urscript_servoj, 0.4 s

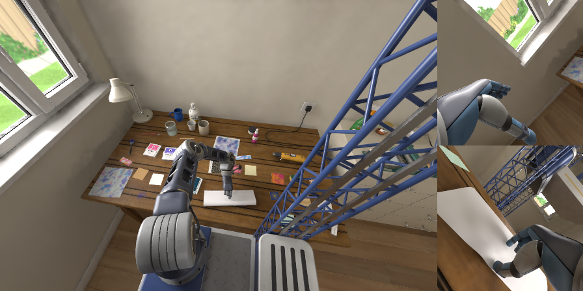R joints 74 105 -45 62 37 81 143, 82 -492 20, -6 29 -95, -19 94 30, 24, tips 13 13 104, 13 63 105, 5 36 63, -8 34 56. L joints -7 7 31 106 -38 43 59, 623 -99 596, 0 0 -100, -100 0 0, 81, tips 13 10 103, 18 -89 104, 3 -89 105, -11 -90 102. Torso joints 728. Camera 75 -76 964, 11 -63 -77, -99 -17 0
servoj([1.2896, 1.8371, -0.7812, 1.0849, 0.6429, 1.4156, 2.4935]) # right
rq_move(180) # right
set_thumb([0.013, 0.013, 0.104]) # right
set_index([0.013, 0.063, 0.105]) # right
set_middle([0.005, 0.036, 0.063]) # right
set_ring([-0.008, 0.034, 0.056]) # right
servoj([-0.1167, 0.1256, 0.5422, 1.8527, -0.6625, 0.7451, 1.0342]) # left
rq_move(0) # left
set_thumb([0.013, 0.010, 0.103]) # left
set_index([0.018, -0.089, 0.104]) # left
set_middle([0.003, -0.089, 0.105]) # left
set_ring([-0.011, -0.090, 0.102]) # left
set_torso([0.728])

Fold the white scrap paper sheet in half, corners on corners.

servoj([1.2641, 1.7937, -0.7580, 1.2138, 0.6884, 1.2815, 2.4371]) # right
rq_move(87) # right
set_thumb([0.015, -0.013, 0.101]) # right
set_index([0.013, 0.071, 0.105]) # right
set_middle([0.005, 0.036, 0.062]) # right
servoj([-0.1166, 0.1254, 0.5425, 1.8513, -0.6613, 0.7465, 1.0328]) # left
